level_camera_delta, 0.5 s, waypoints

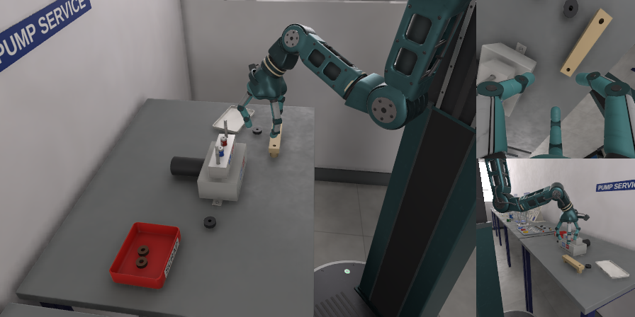R 58 567 862, 0 100 -1, 99 0 -16, 72, tips 0 -45 152, 38 22 152, -38 22 152. Base. Camera 687, -2 62 78, 100 3 0

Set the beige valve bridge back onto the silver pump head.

R546558571501500500501t500501500i499500500m500500500 B500500500
